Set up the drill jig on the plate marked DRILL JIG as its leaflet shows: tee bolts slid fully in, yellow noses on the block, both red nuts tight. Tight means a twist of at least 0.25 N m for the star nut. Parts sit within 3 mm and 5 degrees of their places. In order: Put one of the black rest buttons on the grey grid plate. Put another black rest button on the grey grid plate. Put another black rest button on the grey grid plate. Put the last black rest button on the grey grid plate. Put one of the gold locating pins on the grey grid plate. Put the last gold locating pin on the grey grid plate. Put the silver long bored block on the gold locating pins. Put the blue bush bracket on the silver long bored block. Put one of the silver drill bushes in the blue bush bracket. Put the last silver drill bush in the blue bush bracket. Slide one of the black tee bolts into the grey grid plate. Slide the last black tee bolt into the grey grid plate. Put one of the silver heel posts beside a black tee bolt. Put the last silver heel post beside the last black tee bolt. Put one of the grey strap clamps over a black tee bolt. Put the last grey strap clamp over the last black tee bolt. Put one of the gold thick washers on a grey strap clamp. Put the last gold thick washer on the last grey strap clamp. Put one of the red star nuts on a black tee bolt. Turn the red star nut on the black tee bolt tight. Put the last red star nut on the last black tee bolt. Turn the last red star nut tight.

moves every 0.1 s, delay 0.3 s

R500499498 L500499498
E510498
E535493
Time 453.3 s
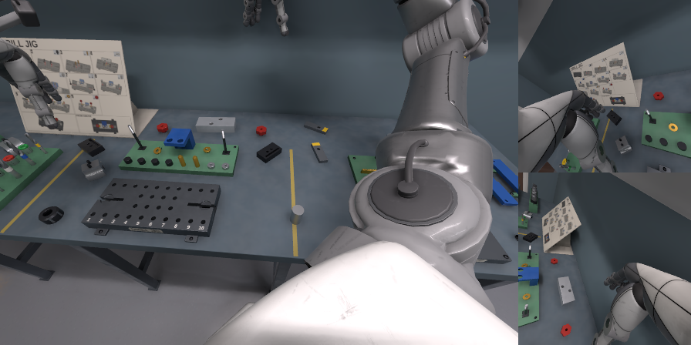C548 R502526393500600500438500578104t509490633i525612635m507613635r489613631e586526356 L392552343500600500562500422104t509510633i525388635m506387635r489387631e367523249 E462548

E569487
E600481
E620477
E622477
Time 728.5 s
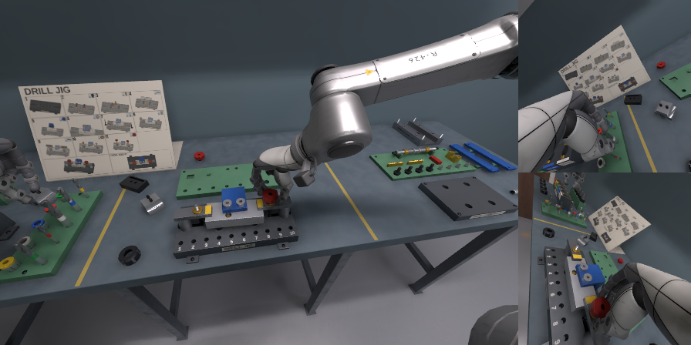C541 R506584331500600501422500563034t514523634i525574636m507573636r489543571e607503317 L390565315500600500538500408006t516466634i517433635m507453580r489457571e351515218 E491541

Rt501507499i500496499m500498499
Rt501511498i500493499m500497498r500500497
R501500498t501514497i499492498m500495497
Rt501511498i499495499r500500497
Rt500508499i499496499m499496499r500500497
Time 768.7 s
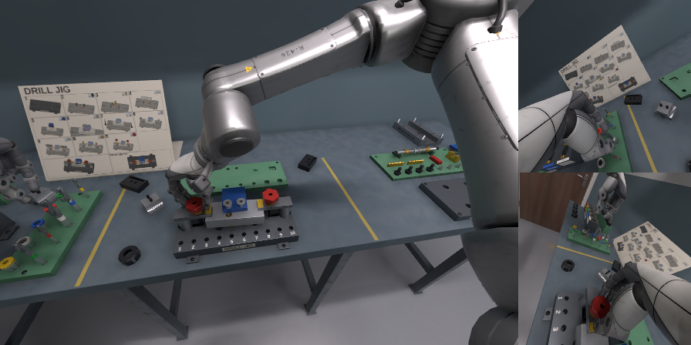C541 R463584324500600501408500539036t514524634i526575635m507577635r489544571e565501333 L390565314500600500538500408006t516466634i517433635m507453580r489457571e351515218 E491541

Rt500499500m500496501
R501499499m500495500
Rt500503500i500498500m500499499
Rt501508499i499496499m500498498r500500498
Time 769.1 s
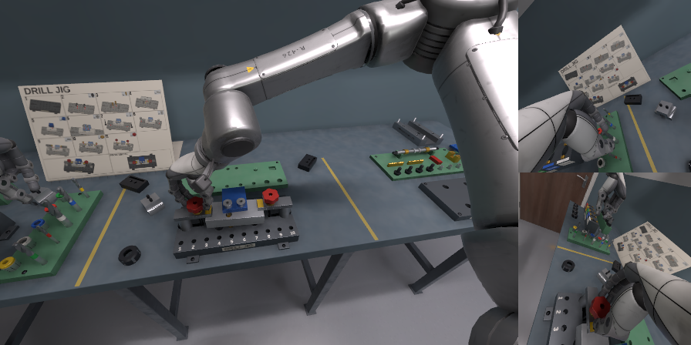C541 R463584324500600500408500539034t514523634i526575636m507572635r489544571e565501333 L390565314500600500538500408006t516466634i517433635m507453580r489457571e351515218 E491541

Rt501507499m500499499r500500497
R501500499500508500500t500506499i500497499m500497499r500500497
R501499499500521500500t500507499i500496499m500496499r500500497
R501499498500536500500t500508499r500500497
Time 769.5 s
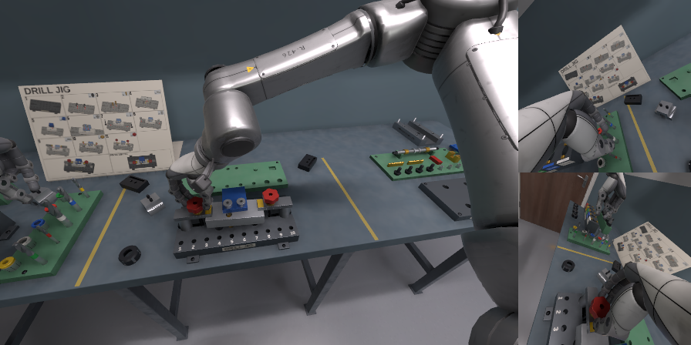C541 R463584324500600500408500539032t514524634i526574635m507571635r489544570e565501333 L390565314500600500538500408006t516466634i517433635m507453580r489457571e351515218 E491541

R501499498500549499500t500509498i499495499m500495498r500500497
R501499499501557499500t500510498r500501497e441478484
R501499499501559499500t501512497i499494499m500495498r500501497
R501499499501560499500t500512498r500501497
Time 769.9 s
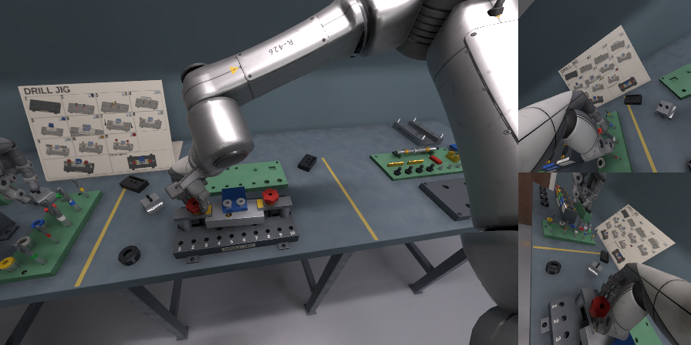C541 R463584324500600499429501570031t514525634i526573635m507571635r489544566e559496330 L390565314500600500538500408006t516466634i517433635m507453580r489457571e351515218 E491541

R501499498501560499500t500511498r500501497e443499484
R502499498501559499500t500511498
R502499498501559499500t500512498r500501499
R501499499501559499500t500512498r500501499
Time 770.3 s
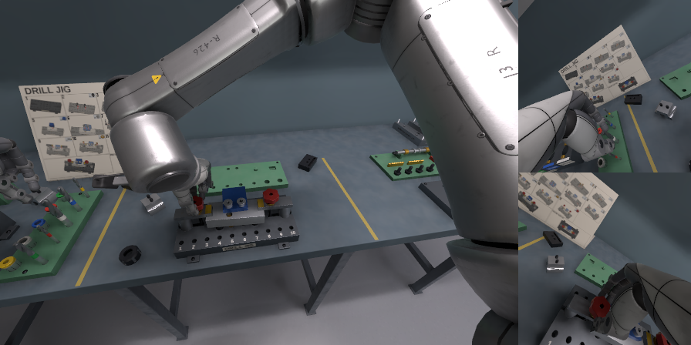C541 R464584324499600498506502600030t514525634i526573635m507570635r489545562e536490325 L390565315500600500538500408006t516466634i517433635m507453580r489457571e351515218 E491541

R501499499500559499500t500512498m499495499e472519499
R501499499500559499500t500512498
R501499499500559499500t500511498
R501500499500559500500t500511497
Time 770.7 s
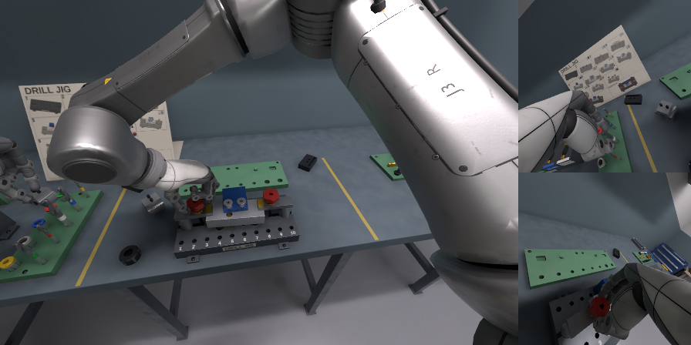C541 R464584323499600500580501561030t514525634i526573635m507570635r489546560e520494321 L390565315500600500538500408006t516466634i517433635m507453580r489457571e351515219 E491541

R501500499499559500500t500511497e506521514
R501499499499559500500t500511497
R501499499500559500500t500511498
R501499500500559501500t500511498
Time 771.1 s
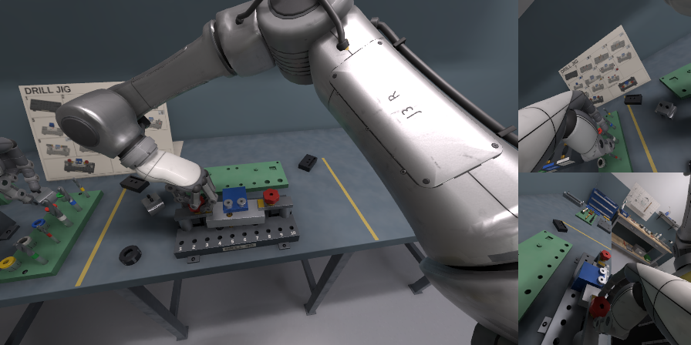C541 R463584323500600500595500469030t514526634i526573635m506570635r489546560e516504325 L391565315500600500538500408006t516466634i517433635m507453580r489457571e352515218 E491541

R501499500499559501500t500511498e539504516
R502499500499559501500t500511498
R502499500499560501500t500511498
R502499500500560501500t500511498e552488504
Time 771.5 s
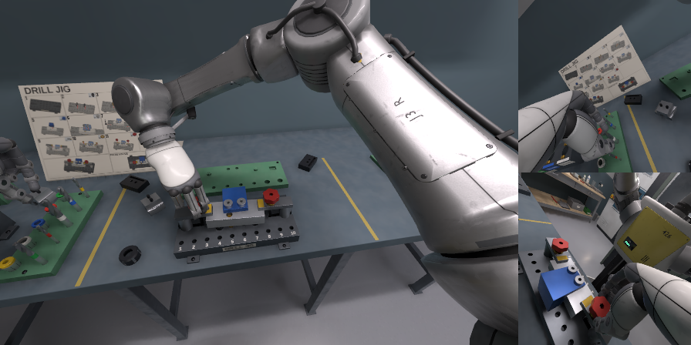C541 R463584323500600501539501408030t514525634i526573635m506570635r489546560e528507331 L390565314500600500538500408006t516466634i517433635m507453580r489457571e351515218 E491541

R502499500500559502500t500510498i499495499m500496499
R501499499500551502500t500505499i500498499m500498499
R502499499499539502500t500501500i500501500m500501500
R501499499499524501500t500499500
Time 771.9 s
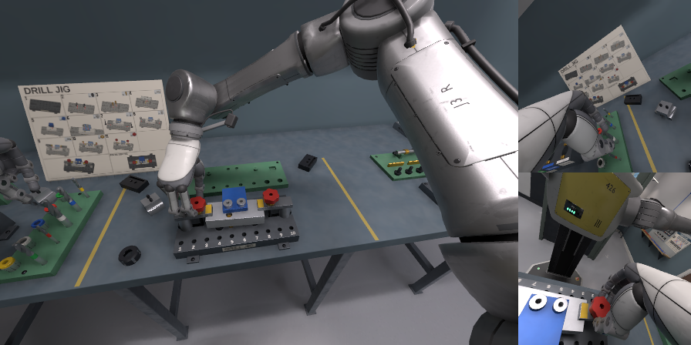C541 R463584323501600501456502410030t514525634i526573635m506570635r489546560e548502333 L390565314500600500538500408006t516466634i517433635m507453580r489457571e351515218 E491541

Ri500501500m500501500
R501499499500502501500i500501500m500501500
Rt500499500i500502500m500502500
Rt499495500i500506500m500506500r500499502
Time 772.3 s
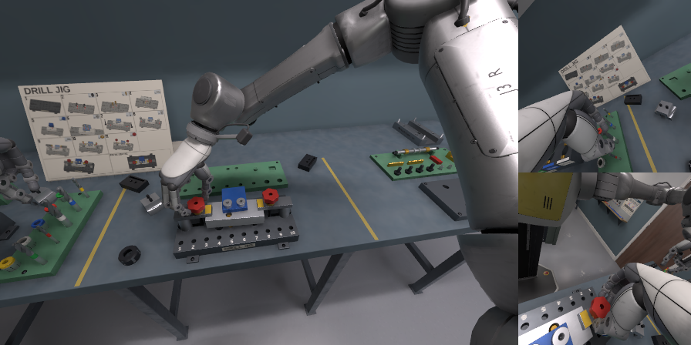C541 R463584323501600500426501433034t514523634i526574635m506571635r489546560e556498331 L390565314500600500538500408006t516466634i517433635m507453580r489457571e351515218 E491541

Rt499493500i500507500m500510500r500499505
Rt499496500i500506500r500497507
R502499499500493500500t500499500r500498507
R502499500500481501500t500502500r500499506
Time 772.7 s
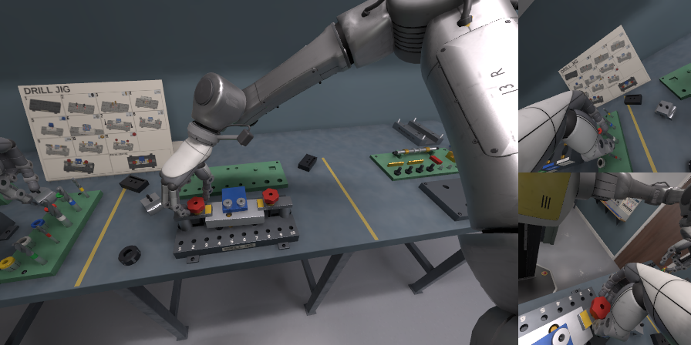C541 R463584323500600500425500434040t514520634i526578635m506575635r489546561e556497331 L390565314500600500538500408006t516466634i517433635m507453580r489457571e351515218 E491541

R501500500500466501500e476516508
R501500499500452500500r500500502
R501500498500444500500r500500501
R501500499500441500500
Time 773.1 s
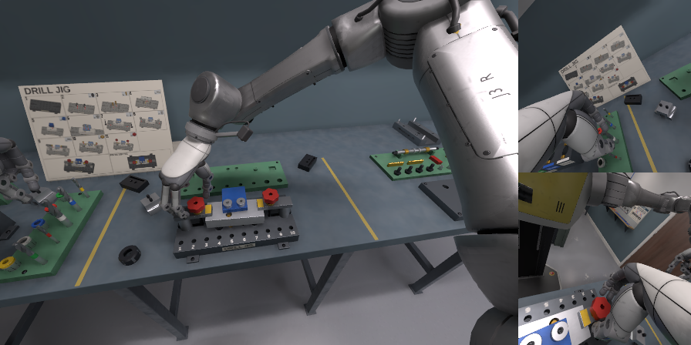C541 R463584323499600500446500416048t513519634i526582635m506582635r489544570e552501333 L390565314500600500538500408006t516466634i517433635m507453580r489457571e351515218 E491541

R501499499501441499500e445510492
R501499498501441499500
R501499498501441499500
R502499498501441498500e460496482
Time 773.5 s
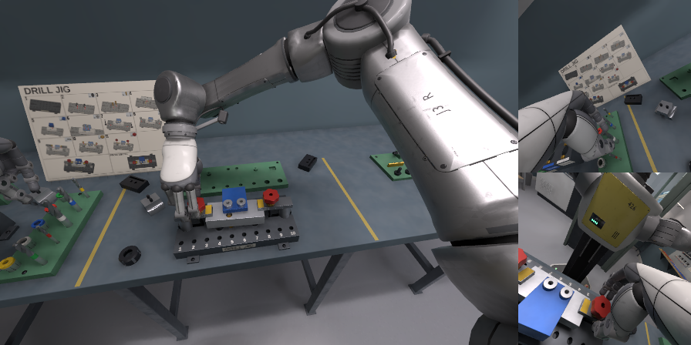C541 R463584323498600499526500403047t513519634i526582635m506582635r489544571e533508333 L390565314500600500538500408006t516466634i517433635m507453580r489457571e351515218 E491541

R502499499501441499500
R502499499501441499500
R502499499502441499500e484482483
R502499499502441499500
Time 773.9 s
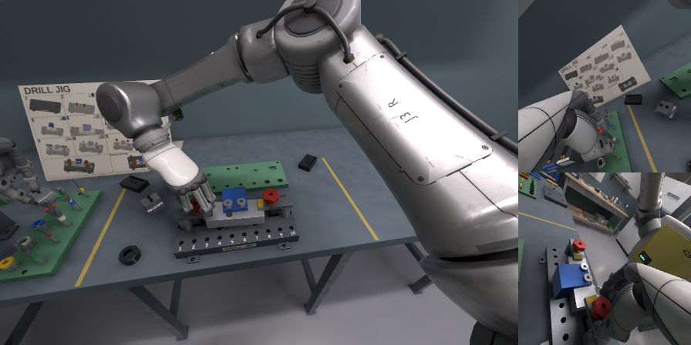C541 R464584323499600498590500456047t513519634i526582635m506582635r489544571e518506327 L390565314500600500538500408006t516466634i517433635m507453580r489457571e352515218 E491541

R501498500501441500500
R501498500501441500500
R501498500501441500500e518479496
R501498500501441500500
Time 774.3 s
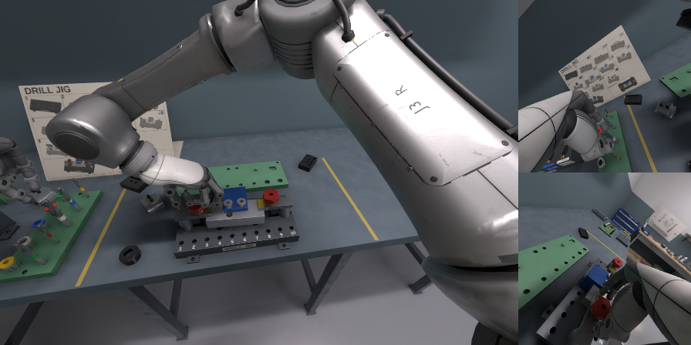C541 R464584323500600499592500539047t513519634i526582635m506582635r489544571e516499322 L391565315500600500538500408006t516466634i517433635m507453580r489457571e352515218 E491541

R501499500501441500500
R501499500500441501500
R501499500500441501500e550497512
R501499499500441501500
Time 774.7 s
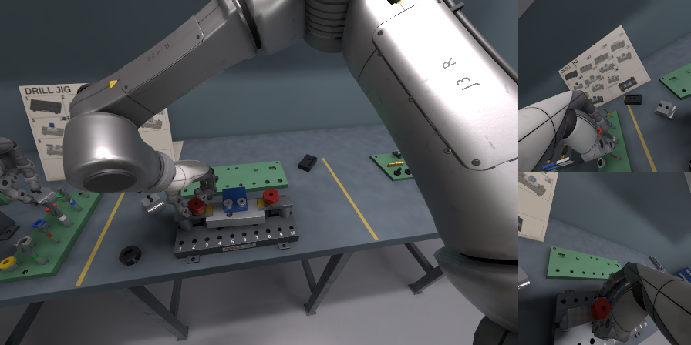C541 R464584324501600500540500592047t513519634i526582635m506582635r489544571e523493321 L390565315500600500538500408006t516466634i517433635m507453580r489457571e351515219 E491541

R501498498500441501500
R502499499500441501500t500501500
R502499500500449501500t501504500i500496500m501496500e551523514
R501499500499460502500t501505500i500495500m501495500
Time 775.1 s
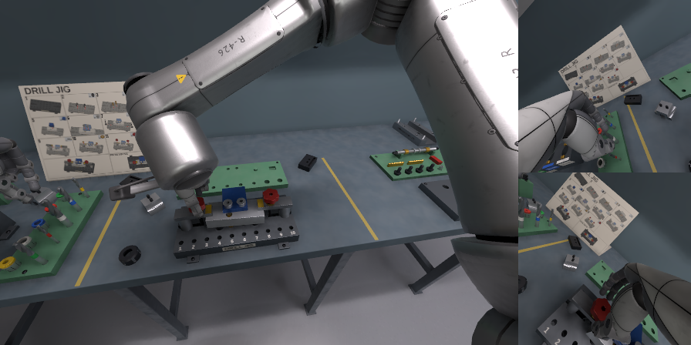C541 R463584324502600500447501585047t513519634i526582635m506582635r489544571e549493328 L390565315500600500538500408006t516466634i517433635m507453580r489457571e351515218 E491541

R500498499499475502500t501505500i500495500m500495500
Rt501505500i500495500m500495500
R501499499t501504500i500495500m500495500
Rt501504500i500495500m500495500
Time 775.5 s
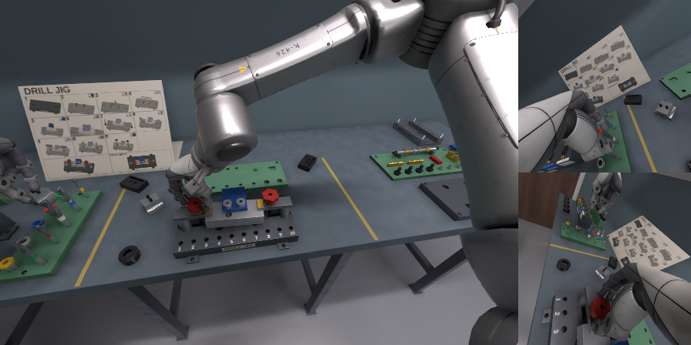C541 R463584324501600501410501543039t514523634i526578635m507578635r489544571e562499332 L390565314500600500538500408006t516466634i517433635m507453580r489457571e351515218 E491541

Rt500501500i500495500m500495500
Rt500499500i500501500m500495500
Ri500501500m500498500
Rt501507498i499497499m500499499
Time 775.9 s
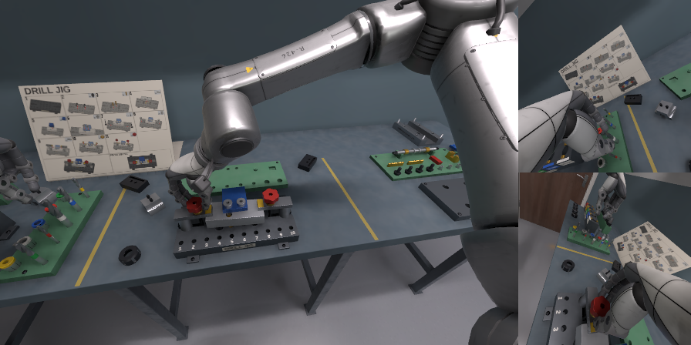C541 R463584324500600501408500539031t514526635i526573636m507572636r489544571e565502333 L390565314500600500538500408006t516466634i517433635m507453580r489457571e351515218 E491541

R501500499500507500500t501513498i499494499m500498499r500500497
R502500499500519500500t501509498i499496499
R502500498500534500500t501509498i499495499m500496498r500500497
R501500498500548500500t501509498r500500497e454476487
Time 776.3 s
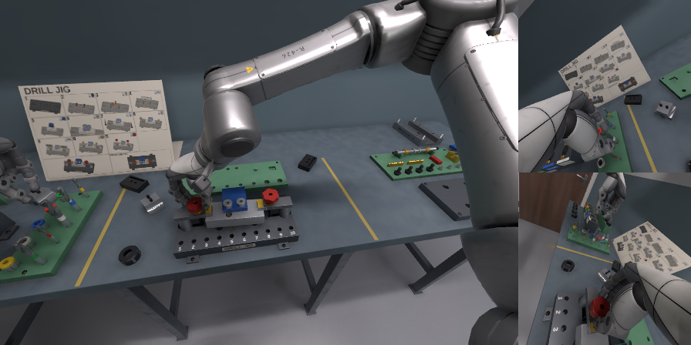C541 R463584324500600500410500543029t515527634i526573635m507571635r489544571e564501333 L390565314500600500538500408006t516466634i517433635m507453580r489457571e351515218 E491541

R501500498500556500500t501510498i499494499m499495498r500500497
R501500499501559499500t501511498i499493499r500500497e437484483
R501499499501560499500t501512498r500501497
R501500498501559499500t501512498r500501497
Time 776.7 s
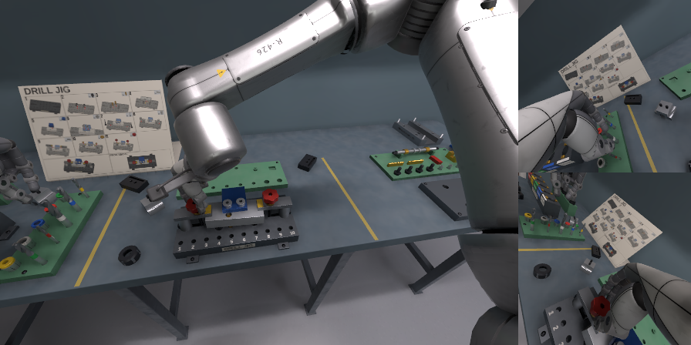C541 R463584324499600499452501588029t515527634i526573635m507571635r489544566e549493328 L390565315500600500538500408006t516466634i517433635m507453580r489457571e351515218 E491541

R502500498501559499500t501513497r500501497e449506488
R502500498500559498500t501513497
R501500498500559499500t501512497r500501498
R501500498500559499500t500512497
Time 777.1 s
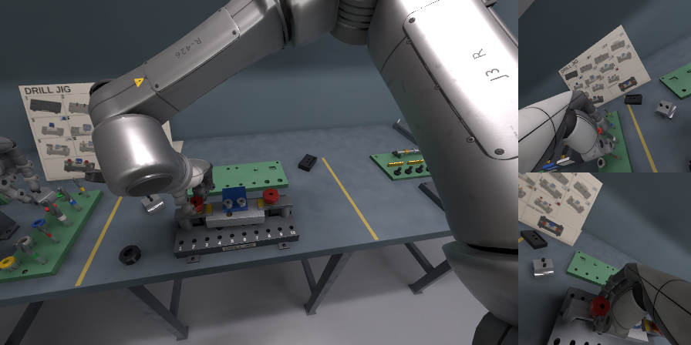C541 R464584324499600500535501594028t515527634i526572636m506570635r489545562e527491322 L390565315500600500538500408006t516466634i517433635m507453580r489457571e351515219 E491541

R502500499500559499500t500512497i499493498r500502499e480522503
R501500499499559499500t500512497
R501500499499559500500t500512497
R501500499500559500500t500512497e505521513
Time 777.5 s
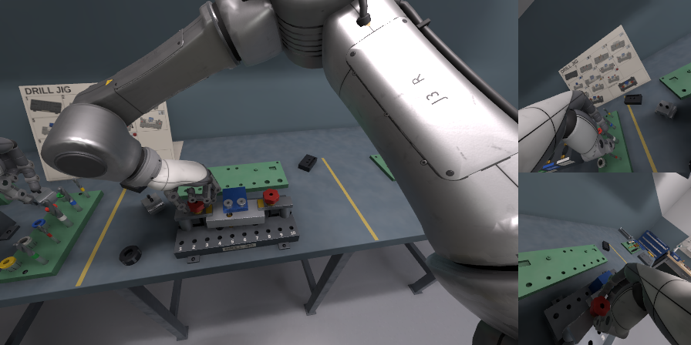C541 R464584323500600500594500534028t515527634i526573636m506570635r489546560e516499322 L391565315500600500538500408006t516466634i517433635m507453580r489457571e352515219 E491541

R501500499500559500500t500512497
R501500499500559501500t500512497
R501500500499559501500t500512497e531509517
R501500500499559501500t500512497
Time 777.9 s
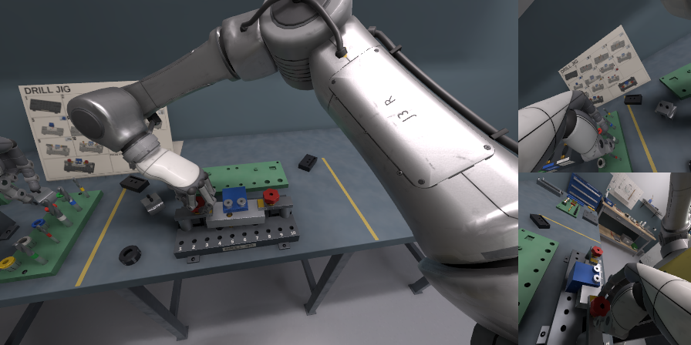C541 R464584323501600501587500451028t515527634i526572635m506570635r489547560e518506327 L391565315500600500538500408006t516466634i517433635m507453580r489457571e352515218 E491541

R501500500499559501500t500512497
R502500500499559501500t500512497
R502500500499559502500t499512498e551489505
R501500500500560502500t499512498i499494499m501497500
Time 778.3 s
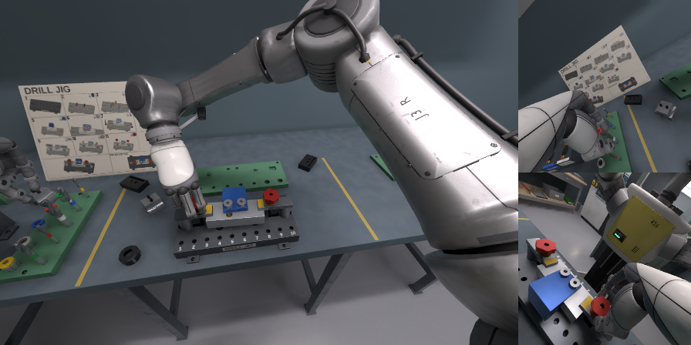C541 R463584323501600501520501402028t515527634i526572635m506570635r489547560e533508333 L390565314500600500538500408006t516466634i517433635m507453580r489457571e351515218 E491541

R501499499500552501500t500506499i500497499m500499500
R502499499499541502500t500500499i500501500m499500500
R502500499499525502500m499501500
R502500499500511501500t500500499i500501500
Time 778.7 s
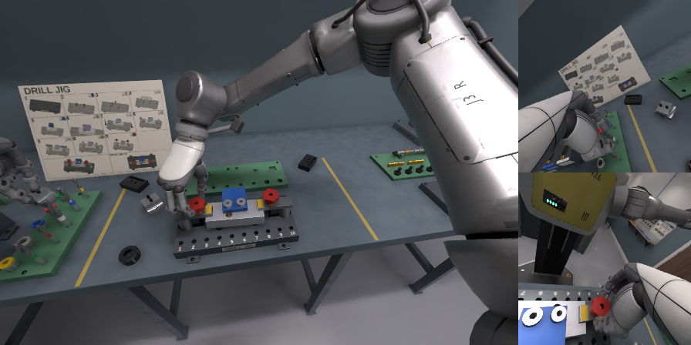C541 R463584323501600501442501418029t515526634i526572635m507570635r489547560e551501333 L390565314500600500538500408006t516466634i517433635m507453580r489457571e351515218 E491541

Rt500499500i500501500m500501500
Ri500502500m500502499
R501499499t499495500i500506500m501506499r500499501
Rt499493500i500508500m501510500r500498505
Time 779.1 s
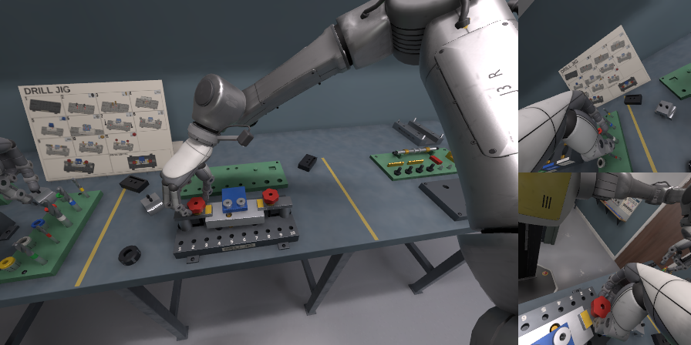C541 R463584323501600500425501434032t514524633i526573635m506571635r489547560e556498331 L390565314500600500538500408006t516466634i517433635m507453580r489457571e351515218 E491541

Rt499495500m501509501r500497507
R501499499500494501500t500498500r500497507
R500498499500482501500t500501500r500499506
R500499499500467500500
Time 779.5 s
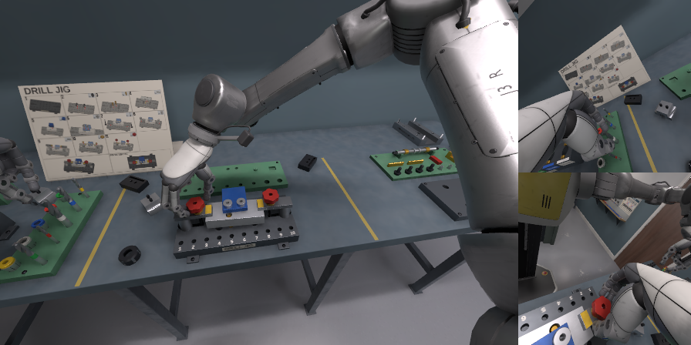C541 R463584323500600500425500434046t513518634i526581635m507580635r489545565e557498331 L390565314500600500538500408006t516466634i517433635m507453580r489457571e351515218 E491541

R500499499500453500500
R501500499500445500500r500500501
R501499499500441500500e446515498
R501499498500441499500
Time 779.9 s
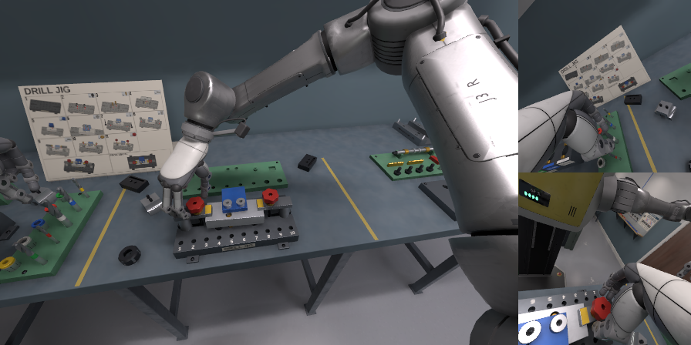C541 R463584323499600500461500408047t513519634i526582635m507582635r489544571e548504334 L390565314500600500538500408006t516466634i517433635m507453580r489457571e351515218 E491541

R501499498501441499500
R502499498501441499500
R502499498501441498500e458496482
R501499499501441498500
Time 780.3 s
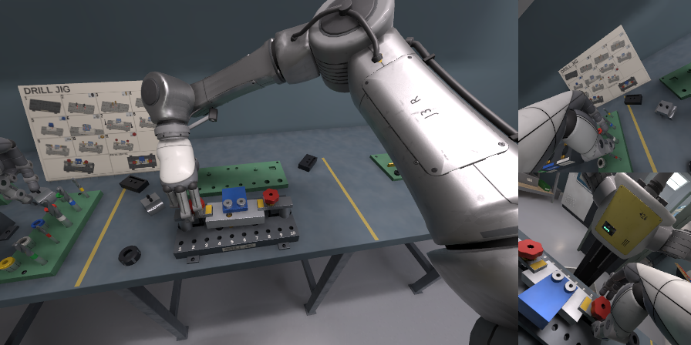C541 R463584323498600499544500410047t513519634i526582635m507582635r489543571e529509332 L390565314500600500538500408006t516466634i517433635m507453580r489457571e351515218 E491541

R501499499501441499500
R502499499501441500500e484482483
R502498499502441500500
R502498499502441500500
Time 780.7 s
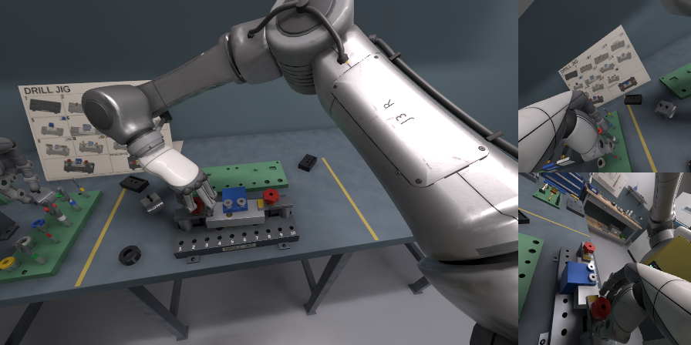C541 R463584323500600498593500464047t513519634i526582635m507582635r489543571e518507327 L390565314500600500538500408006t516466634i517433635m507453580r489457571e352515218 E491541

R501498500501440500500
R501498500501441499500
R501498500501441500500e524481499
R501499500501441500500
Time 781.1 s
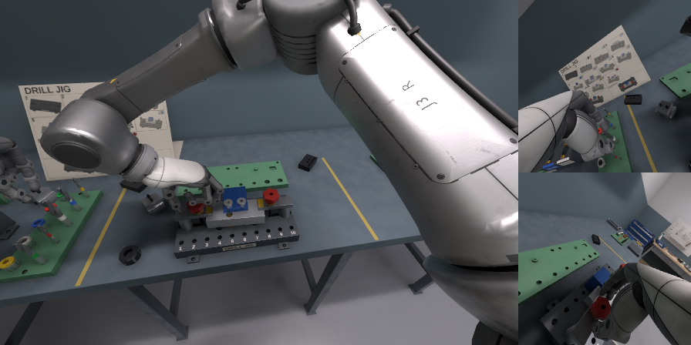C541 R464584324500600499582500557047t513519634i526582635m507582635r489543571e518497322 L391565315500600500538500408006t516466634i517433635m507453580r489457571e352515219 E491541

R501499499500441500500
R501499499500441501500
R501498499500441501500e557504516
R502498499500441501500
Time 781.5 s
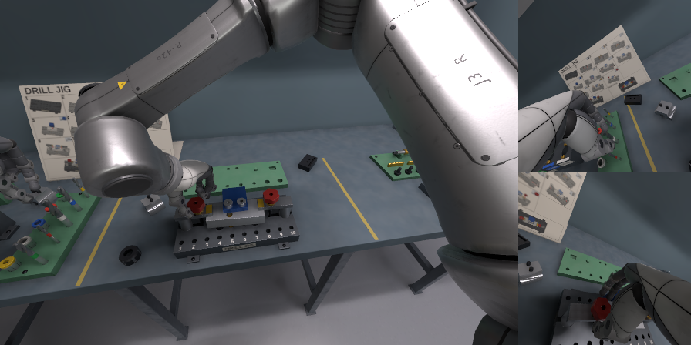C541 R463584324501600500511500599047t513519634i526582635m507582635r489543571e531491324 L390565315500600500538500408006t516466634i517433635m507453580r489457571e351515219 E491541

R502499499500441501500
R501499499499447501500t500503500i500497500m500497500e553523514
R501498500499459502500t501504500i500495500m500495500
R500498500500474502500i500495500
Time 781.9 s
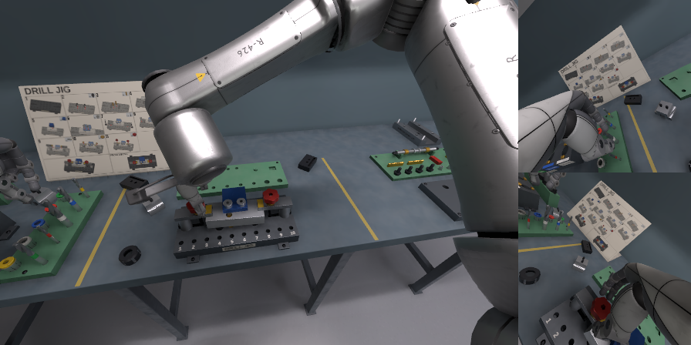C541 R463584324502600501440500580047t513519634i526582635m507582635r489543571e548493328 L390565315500600500538500408006t516466634i517433635m507453580r489457571e351515218 E491541

R501499500500488502500t501503500i500495500m500495500
R501499499t500503500i500495500m500495500
Ri500495500m500495500
Rt500503500i500495500m500495500
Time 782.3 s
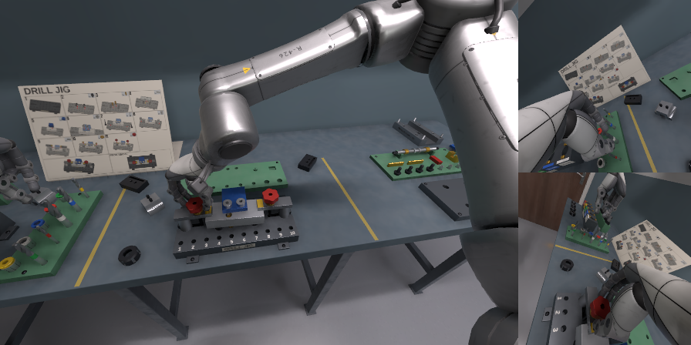C541 R463584324501600502408500540038t514523634i526577635m507577635r489543571e564501333 L390565314500600500538500408006t516466634i517433635m507453580r489457571e351515218 E491541

Rt500499500i499500500m500495500
Rm500495500
Rt500504499i499497499m500499499
Rt501510499i500494499m500498499r500500497
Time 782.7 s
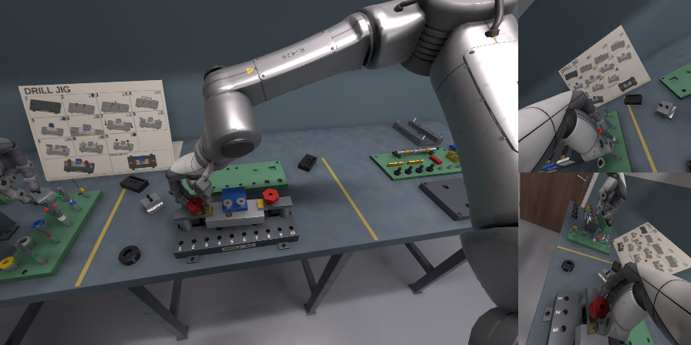C541 R463584324500600501408499539033t514524634i526573636m507571635r489543571e565502333 L390565314500600500538500408006t516466634i517433635m507453580r489457571e351515218 E491541

R501500498t501507499i500496499m500500499
R501500498t500507499m500498499r500500497
R501500498t500507499i499496499r500500497
Rt500507499i500495499m500497499r500500497
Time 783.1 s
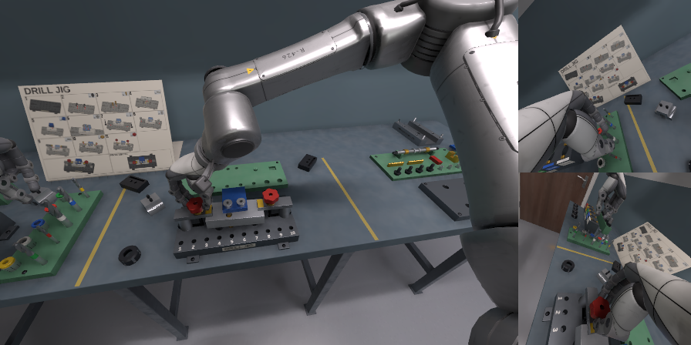C541 R463584324500600501408499539031t514524634i526572635m507571635r489544570e565502333 L390565314500600500538500408006t516466634i517433635m507453580r489457571e351515218 E491541

Rt500508499r500500497
R501500498500501500500t501510499i499494499m500496499r500501497
R502500498499511500500t501511498i499493499r500501497
R502500498499525500500t501511498r500501497
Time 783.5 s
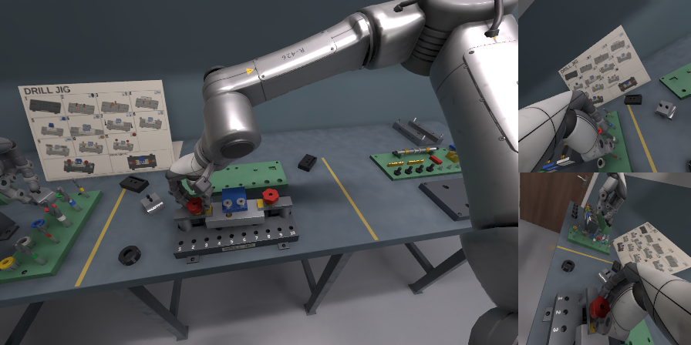C541 R463584324500600501408499539031t514525634i526573635m507571635r489544566e565502333 L390565314500600500538500408006t516466634i517433635m507453580r489457571e351515218 E491541

R502500498499541499500t501510498e463477489
R501500498500552499500t501510498i499493498m500496498r500501498
R501500499501558499500
R501500499501559500500e437488483
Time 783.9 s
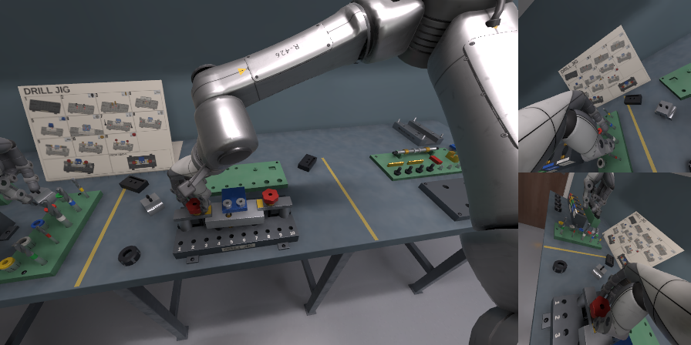C541 R463584323500600499426501567030t514526634i526572636m507571635r489545562e558497330 L390565314500600500538500408006t516466634i517433635m507453580r489457571e351515218 E491541

R501500498501560499500
R501499498501560499500
R501500498501560499500
R501500498501560499500e459513492
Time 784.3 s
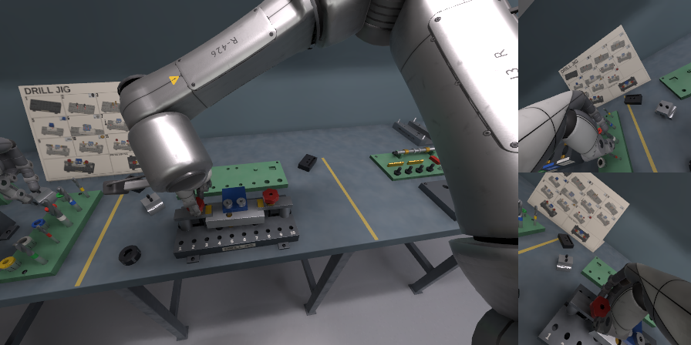C541 R463584324499600498490501600029t514525634i526572635m507570634r489546561e541491326 L390565315500600500538500408006t516466634i517433635m507453580r489457571e351515218 E491541

R501500498500559498500
R501500499500559499500
R501500499500559499500
R501500499500559500500e491522508
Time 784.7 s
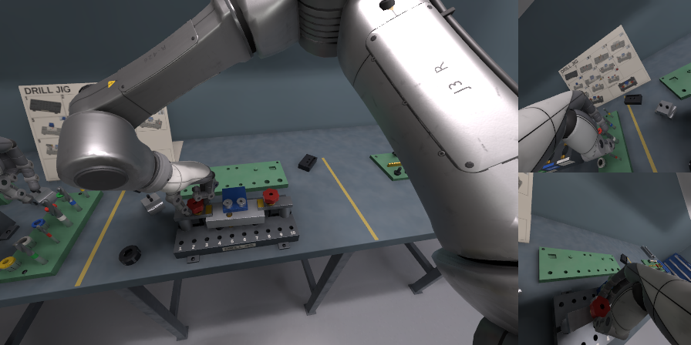C541 R464584323499600500570501572029t514526634i526572635m507570634r489546560e522494322 L390565315500600500538500408006t516466634i517433635m507453580r489457571e351515218 E491541

R500500499500559500500
R501500500500559500500
R501500500499559500500t501510498m500498500r500501500
R501500500499559500500e524512516
